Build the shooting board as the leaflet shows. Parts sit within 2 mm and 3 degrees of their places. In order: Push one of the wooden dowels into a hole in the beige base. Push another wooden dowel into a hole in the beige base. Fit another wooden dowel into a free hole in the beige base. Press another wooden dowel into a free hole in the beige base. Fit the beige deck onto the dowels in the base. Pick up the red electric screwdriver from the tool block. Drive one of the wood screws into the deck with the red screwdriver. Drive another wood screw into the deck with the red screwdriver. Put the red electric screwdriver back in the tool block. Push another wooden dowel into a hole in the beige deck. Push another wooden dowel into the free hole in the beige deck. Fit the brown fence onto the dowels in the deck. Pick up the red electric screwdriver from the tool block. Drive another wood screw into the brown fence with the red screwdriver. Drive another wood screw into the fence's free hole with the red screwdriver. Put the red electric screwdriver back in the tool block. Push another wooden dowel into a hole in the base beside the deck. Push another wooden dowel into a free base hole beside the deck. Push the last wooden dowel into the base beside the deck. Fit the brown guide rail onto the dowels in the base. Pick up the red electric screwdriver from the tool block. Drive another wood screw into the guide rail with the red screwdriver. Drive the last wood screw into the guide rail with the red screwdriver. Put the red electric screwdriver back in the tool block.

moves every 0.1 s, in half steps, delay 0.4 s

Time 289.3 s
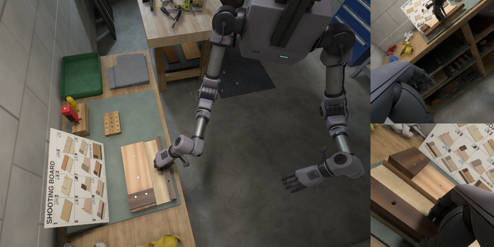C561 R483762332500600501404500471026t515525624i522565626m505566626r488566621l469560609e539711415 L636737311500600500597500524088t515505624i525402626m505402625r485401622l462406607e688705385

R501504501
R501506501
R502508504
R503510506
R503512506
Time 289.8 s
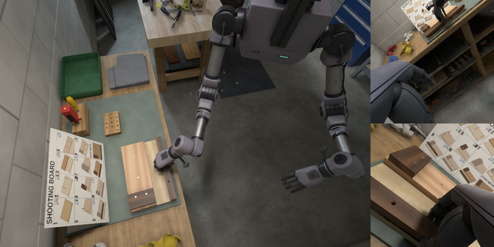C561 R483764332500600501404500471026t515525624i522565626m505566626r488566621l469560609e539711415 L636737311500600500597500524088t515505624i525402626m505402625r485401622l462406607e688705385

R503514506
hold
hold
hold
hold
hold
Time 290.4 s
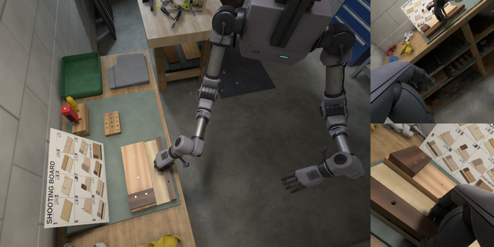C561 R483764332500600500404500471026t515525624i522565626m505566625r488566621l469560609e539711415 L636737311500600500597500524088t515505624i525402626m505402625r485401622l462406607e688704385

R502508504t503523493i499486496m500493497r500497499
R500502500t500504499i500498499m500499499r500499500
Rt500499500i500501500m500501500r500501500
Rl500501500
Rt500500499i500501500m500501500r500501500l500502500
R500498500t500500499i500501500m500501500r500502500
R500482500t500497500i500504500m500504500r500504500l499505500
R501466499500498500500t500495501i501508500m500507500r499508500l498509500
R505466488500492500500t500493501i501509500m500509500r499510500l498511501
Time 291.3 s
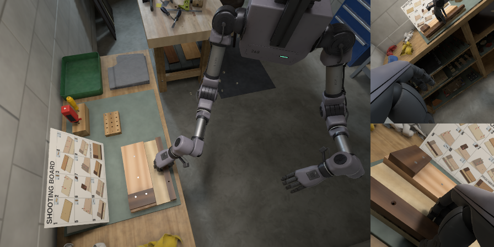C561 R483764332500600500404500471030t515522624i522567626m505567626r487567621l469560609e539711415 L636737311500600500597500524088t515505624i525402626m505402625r485401622l462406607e688705385

R515474475500484500500t500496500l498512500
R524484457500476500500t500499500m500503500r500503500
R533494443500468500500i500500499
R536500438500464500500r500499500
R536500438499464501500
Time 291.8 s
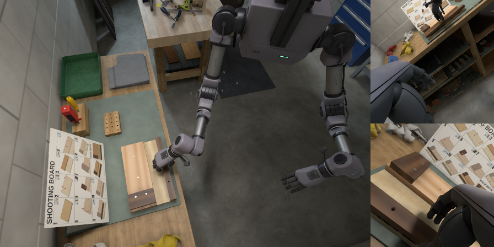C561 R484758331500600500406500467044t515517625i523576626m505576626r487576621l467571610e539711415 L636737311500600500597500524088t515505624i525402626m505402625r485401622l462406607e688705385

R533500441499466501500
R533500443499466499500
R524500457499472499500
R514504473499482499500
R511514485500490500500
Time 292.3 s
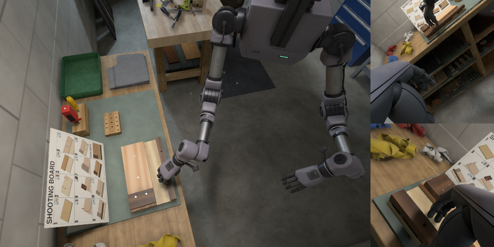C561 R492757316499600501420500441046t515516624i523577625m505577626r486577621l466577609e542708407 L636737311500600500597500524088t515505624i525402626m505402625r485401622l462406607e688705385

R508520491
R504522496
R500522500
R503526508
R506534514i500502501
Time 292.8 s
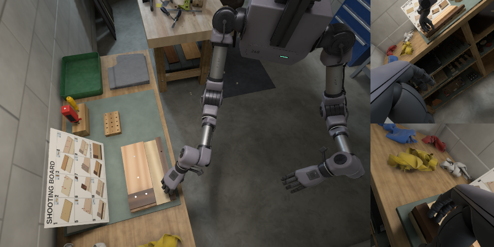C561 R497759307500600501432500427046t515516624i523577625m505577626r486577621l466577609e542704401 L636737311500600500597500524088t515505624i525402626m505402625r485401622l462406607e688705385

R508540518m500503501
R509544522m500504502
R511548524i500504502
R511550526m500505502
hold
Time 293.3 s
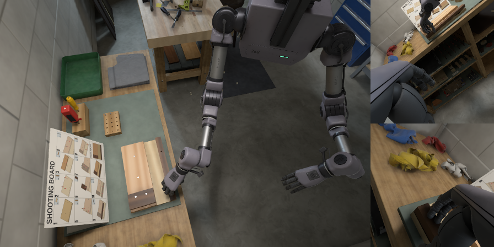C561 R497762306498600498432497427043t515516624i523575624m505574624r486577621l466577609e543704401 L636737310500600500597500524088t515505624i525402626m505402625r485401622l462406607e688704385

Ri500504502m500505503
Ri500504501m500505503
hold
hold
R509552525i500505501m500506503
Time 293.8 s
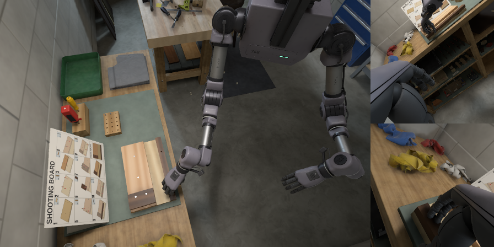C561 R497762306497600495432494427044t515516624i523576625m505576624r486577621l466577609e543705403 L636737310500600500597500524088t515505624i525402626m505402625r485401622l462406607e687704385

R511556526
R510558528
R511560529
Rm500507503
Rm500507504
Ri500505502
Rm500507504
